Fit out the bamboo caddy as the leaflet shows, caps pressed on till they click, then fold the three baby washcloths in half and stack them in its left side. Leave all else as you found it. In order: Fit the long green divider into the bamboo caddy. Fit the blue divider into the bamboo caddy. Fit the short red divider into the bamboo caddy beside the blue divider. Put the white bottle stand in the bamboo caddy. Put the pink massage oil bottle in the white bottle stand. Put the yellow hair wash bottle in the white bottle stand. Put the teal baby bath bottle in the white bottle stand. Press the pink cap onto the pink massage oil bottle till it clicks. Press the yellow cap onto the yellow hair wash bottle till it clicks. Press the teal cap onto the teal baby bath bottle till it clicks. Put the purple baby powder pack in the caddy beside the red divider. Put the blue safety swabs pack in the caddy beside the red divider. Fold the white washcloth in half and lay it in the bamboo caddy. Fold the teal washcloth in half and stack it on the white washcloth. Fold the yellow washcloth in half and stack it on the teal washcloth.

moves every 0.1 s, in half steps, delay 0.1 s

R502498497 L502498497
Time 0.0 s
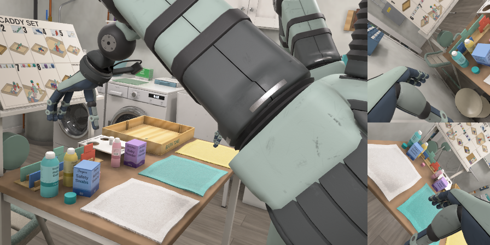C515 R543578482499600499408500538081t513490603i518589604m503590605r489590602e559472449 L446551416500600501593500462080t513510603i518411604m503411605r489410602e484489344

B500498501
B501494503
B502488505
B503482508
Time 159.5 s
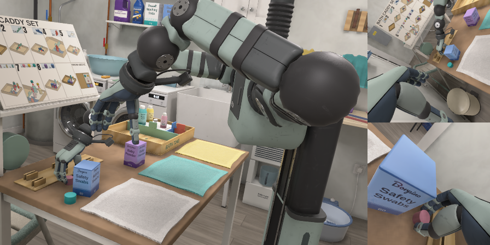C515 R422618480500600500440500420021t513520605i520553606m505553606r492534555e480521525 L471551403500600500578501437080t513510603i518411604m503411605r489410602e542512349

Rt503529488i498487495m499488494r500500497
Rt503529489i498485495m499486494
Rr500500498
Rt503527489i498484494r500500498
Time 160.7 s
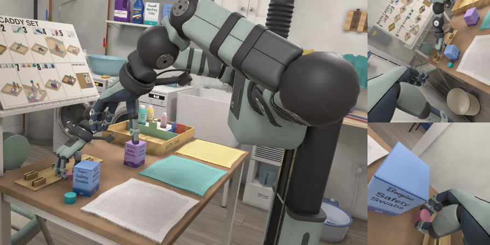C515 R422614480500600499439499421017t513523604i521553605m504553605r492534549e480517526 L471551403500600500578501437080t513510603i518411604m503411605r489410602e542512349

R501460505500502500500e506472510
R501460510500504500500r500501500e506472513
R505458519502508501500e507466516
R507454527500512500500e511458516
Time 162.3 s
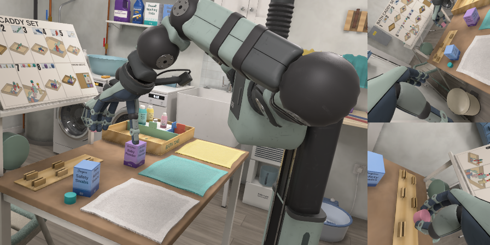C515 R432583515500600500408500460017t513523604i521553605m504553605r492536547e497483548 L471551403500600500578501437080t513510603i518411604m503411605r489410602e542512349

R534494576500520500500
R534496576500522500500
R535496574500522500500
R533496573500520500500e533494543
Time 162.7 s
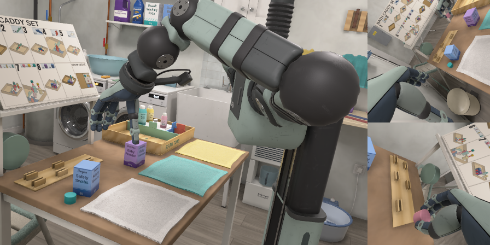C515 R439582531500600500403500476017t513523604i521553605m504553605r492536547e504479557 L471551403500600500578501437080t513510603i518411604m503411605r489410602e542512349

R533496573500520500500e536496542
R535496574501520498500e536496538
R535496574501522498500
R535496574502522501500
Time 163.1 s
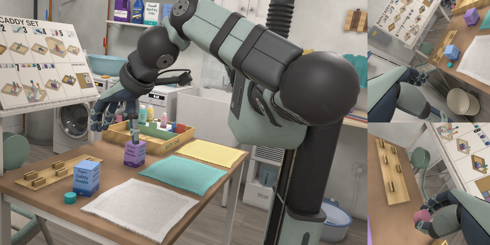C515 R446581547500600500400500491017t513523604i521553605m504553605r492536547e513478566 L471551403500600500578500437080t513510603i518411604m503411605r489410602e542512349

R535496574502520501500
R535494574500520500500
R535496574500522500500
R535496574500522500500i496484494r500501499
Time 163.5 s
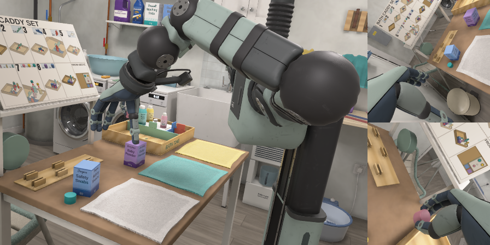C515 R453580563500600500400500507017t513523604i521553605m504553605r492536547e522477573 L471551403500600500578500437080t513510603i518411604m503411605r489410602e542512349

R533496573500522500500
R534496571500520500500e525492505
R536496573500520500500e511484490
R535494574502522501500e499480478
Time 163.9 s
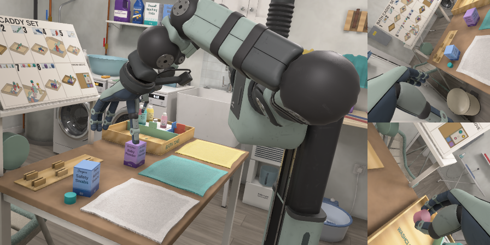C515 R460580579500600500403500523018t513523604i520553606m504553605r492536546e529477577 L471551403500600500578500437080t513510603i518411604m503411605r489410602e542512349

R533494573502522501500e491484476
R533496573501520498500e486490480
R533496570500518500500e481494482
R531496565500518500500e477498484
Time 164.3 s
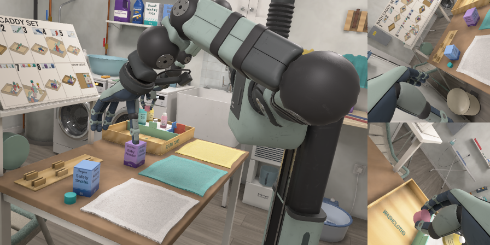C515 R467579595500600501408500538018t513523604i519553606m504553605r492536546e528473572 L471551403500600500578500437080t513510603i518411604m503411605r489410602e542512349

R528498558500514500500e477502488
R525500552500510500500e480508495
R524500549502508501500e482510499
R524500549502508501500e487512506
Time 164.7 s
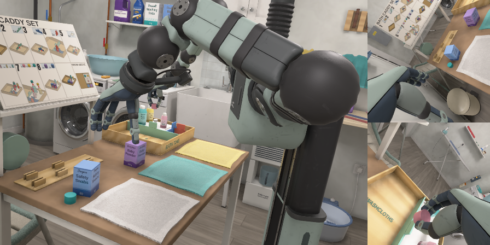C515 R473579608500600500412500548018t513523604i519553606m504553605r492536546e524473570 L471551403500600500578500437080t513510603i518411604m503411605r489410602e542512349

R524500549500508500500
R523500548500508500500
R523500548500508500500
R524500549500508500500
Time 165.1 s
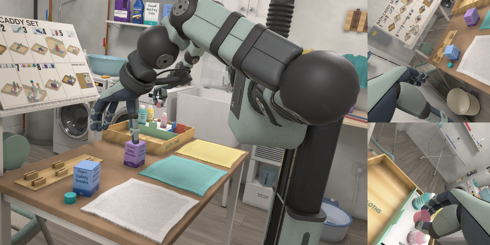C515 R478579619500600501415500553018t513523604i519553606m504553605r492536546e524476572 L471551403500600500578500437080t513510603i518411604m503411605r489410602e542512349

R523500548500508500500e495518513
R524502547500508500500e487520511
R520506540502506501500
R513514529502504501500
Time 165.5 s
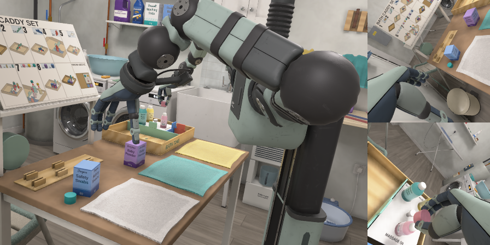C515 R483580630501600500419500558018t513523604i519553606m504553605r492536546e523479576 L471551403500600500578500437080t513510603i518411604m503411605r489410602e542512349

R509518517500502500500
R506520506
R503520499
R503518499t502528489
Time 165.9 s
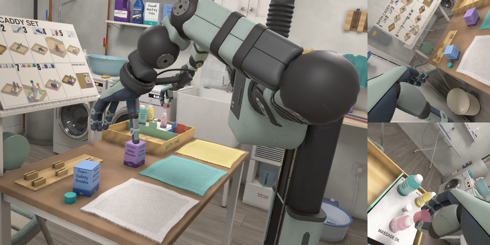C515 R484584634500600500420500560018t513523604i519553606m504553605r492536546e524483579 L471551403500600500578500437080t513510603i518411604m503411605r489410602e542512349

R503514499
R501510498
R501506498
R503502499
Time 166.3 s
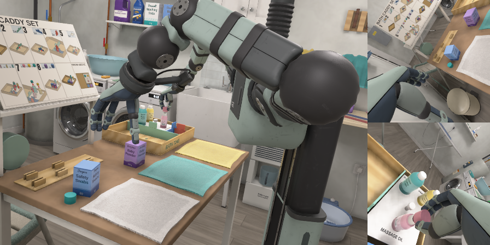C515 R484587634500600501420500560018t512523604i519553606m504553605r492536546e523485581 L471551403500600500578500437080t513510603i518411604m503411605r489410602e542512349

hold
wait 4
R502498497
hold
hold
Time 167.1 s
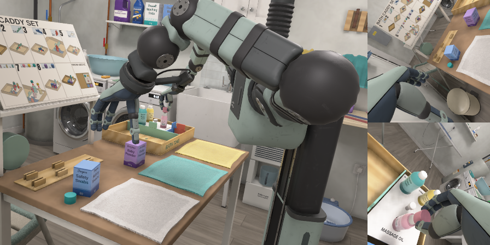C515 R485588634500600501420500560018t512523604i519553606m504553605r492536546e523486581 L471551403500600500578500437080t513510603i518411604m503411605r489410602e542512349

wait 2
R501500498
R501502498502500501500
R503502499502500504500
R503502499502500504500
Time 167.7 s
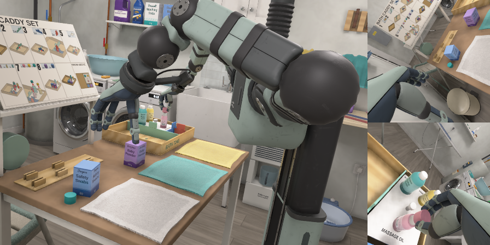C515 R484588634500600501420499560018t512523604i519553606m504553605r492536546e523486581 L471551403500600500578500437080t513510603i518411604m503411605r489410602e542512349

R503502499503500502500
R501502498503500502500
R501502498
R501502498
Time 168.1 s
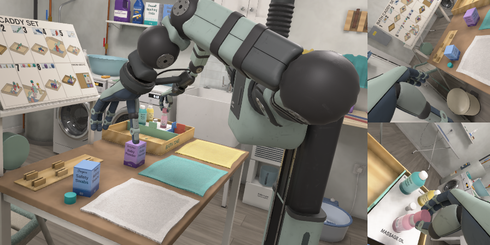C515 R484589634498600503420496560018t512523604i519553606m504553605r492536546e523486582 L471551403500600500578500437080t513510603i518411604m503411605r489410602e542512349

R503502499
R503502499
hold
R501502498
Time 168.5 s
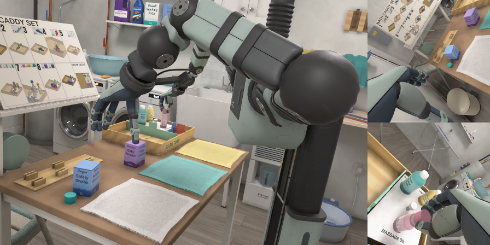C515 R484590634498600503420496560018t512523604i519553606m504553605r492536546e523487582 L471551403500600500578500437080t513510603i518411604m503411605r489410602e542512349

R503504499
R502504501
R502504501
R501504498
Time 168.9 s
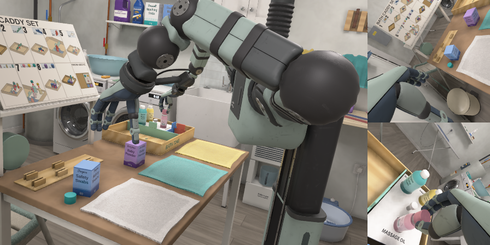C515 R484591634498600503420496560018t512523604i519553606m504553605r492536546e523487582 L471551403500600500578500437080t513510603i518411604m503411605r489410602e542512349

R501504498
R501504498
R503504499
R503504499
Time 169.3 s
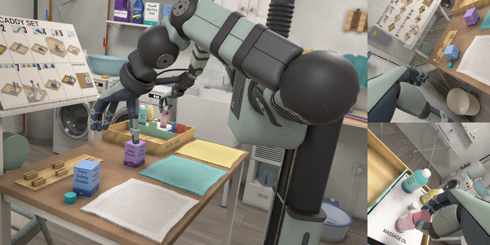C515 R484592634498600503420496560018t512523604i519553606m504553605r492536546e523488583 L471551403500600500578500437080t513510603i518411604m503411605r489410602e542512349

R503504499
R503506499
R503506499
R502500501
hold
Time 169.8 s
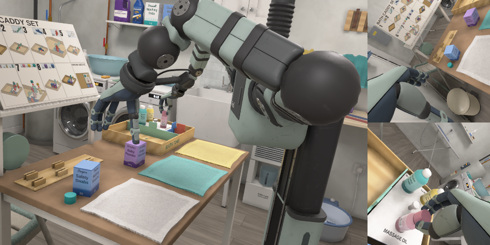C515 R484592634497600504420496560018t512523604i519553605m504553605r492536546e523489583 L471551403500600500578501437080t513510603i518411604m503411605r489410602e542512349

hold
hold
hold
hold
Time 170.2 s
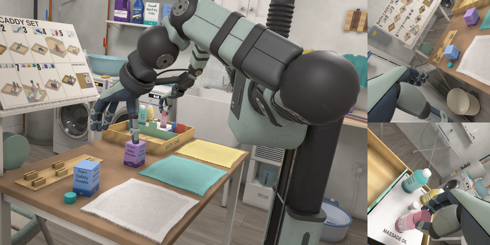C515 R484592634498600503420496560018t512523604i519553605m504553606r492536546e523489583 L471551403500600500578500437080t513510603i518411604m503411605r489410602e542512349

hold
R503506499
R503510499
R503512499
R503514499500500500500
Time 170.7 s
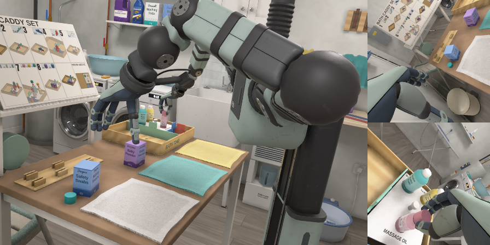C515 R484593634497600504420496560018t512523604i519553605m504553605r492536546e523489583 L471551403500600500578501437080t513510603i518411604m503411605r489410602e542512349

R502516501
R502516501
R503518502
hold
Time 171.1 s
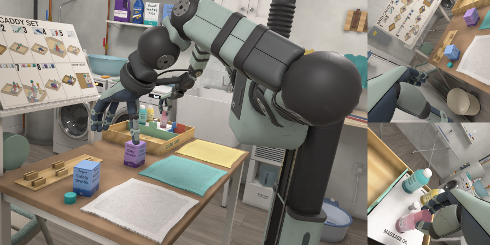C515 R484593634497600504420495560017t512523604i519553605m504553605r492536546e522490584 L471551403500600500578501437080t513510603i518411604m503411605r489410602e542512349

R504518500
R504520500
hold
Ri498486495
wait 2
R503516502
R503514502
R503512502
R504510500
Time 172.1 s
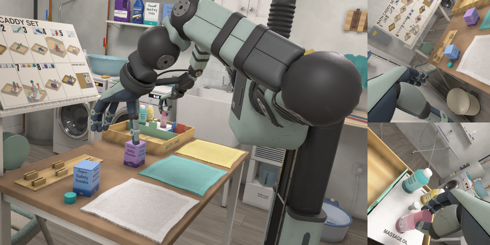C515 R484593634497600504420495560018t512523604i519553605m504552605r492536546e522490584 L471551403500600500578501437080t513510603i518411604m503411605r489410602e542512349

R504508500
R504506500
R504504500
hold
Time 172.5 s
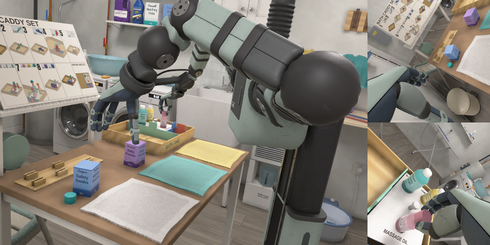C515 R484593634497600504420495560018t512523604i519553605m504552605r492536546e523489583 L471551403500600500578501437080t513510603i518411604m503411605r489410602e542512349

R503504499
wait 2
R502502501
R502498501
R503496499
R503492499
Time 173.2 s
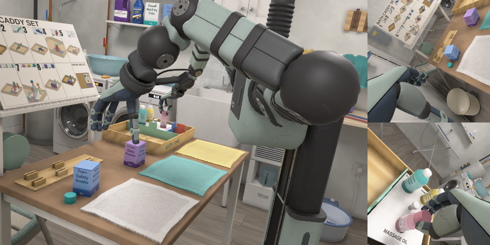C515 R484593634498600504420496560018t512523604i519553605m504553605r492536546e523489583 L471551403500600500578500437080t513510603i518411604m503411605r489410602e542512349

R503490499
R503490499
hold
hold
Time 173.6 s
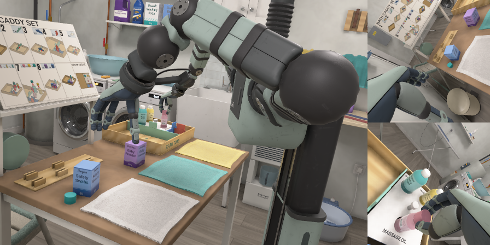C515 R484592634498600504420496560018t512523604i519553605m504553605r492536546e523488583 L471551403500600500578500437080t513510603i518411604m503411605r489410602e542512349

hold
hold
R501500498
R501502498
R501502498
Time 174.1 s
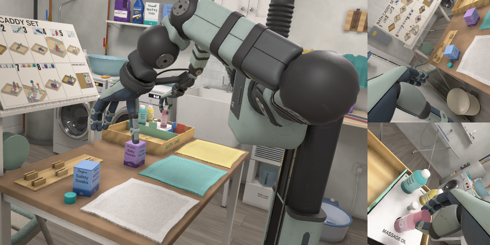C515 R484592634498600504420496560018t512523604i519553605m504553605r492536546e523488583 L471551403500600500578500437080t513510603i518411604m503411605r489410602e542512349

R503502499
R503502499
R501502498
hold
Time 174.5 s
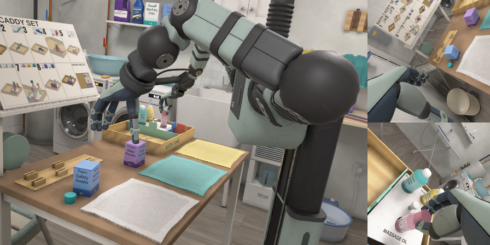C515 R484592634498600504420496560018t512523604i519553605m504553605r492536546e523489583 L471551403500600500578500437080t513510603i518411604m503411605r489410602e542512349

R503500499
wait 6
R503500499
hold
hold
Rt502515496i499492498m500493497
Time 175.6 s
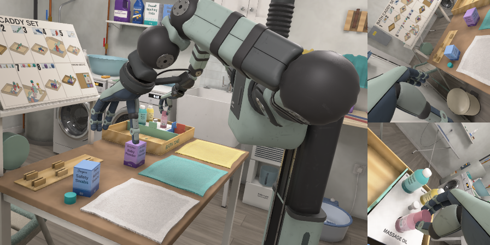C515 R484593634498600504420496560018t512523604i519553605m504553605r492536546e523489583 L471551403500600500578500437080t513510603i518411604m503411605r489410602e542512349

Rt500499500i500499500m500499500
Ri500501500m500501500
hold
Rt500501500i500501500m500501500
Rt500500499i500501500m500501500
Rt500496500i500505500m500505500
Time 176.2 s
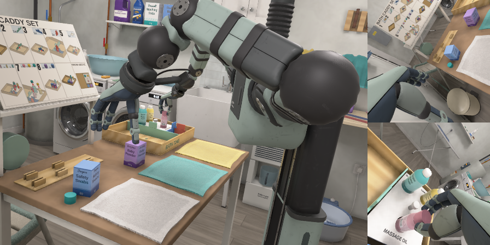C515 R484593634498600504420496560022t512520605i519555606m504555606r492536546e523489583 L471551403500600500578500437080t513510603i518411604m503411605r489410602e542512349

Rt501493499i500509499m500510499r500499504
Rt501491500i500510499m501512499
Rt501494500m501508500r500499504
Rt500498500i500504500r500499504
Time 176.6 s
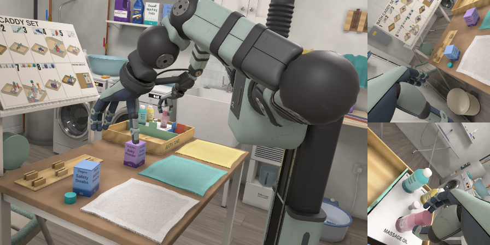C515 R484593634498600504420496560039t513513604i519564605m504565605r492535550e523489583 L471551403500600500578500437080t513510603i518411604m503411605r489410602e542512349

Rr500499504
Rr500499504
hold
hold
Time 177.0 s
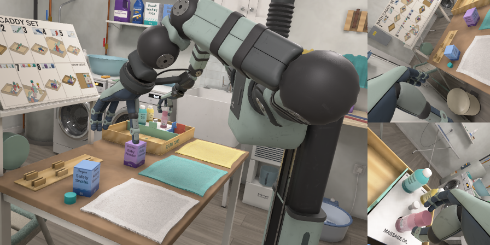C515 R484593634498600504420496560042t513512604i519567605m505567605r492534555e523489583 L471551403500600500578500437080t513510603i518411604m503411605r489410602e542512349

R501490498
R501480498498500499500
R503472499
R502466497497500498500t500499501i501501501m500501500
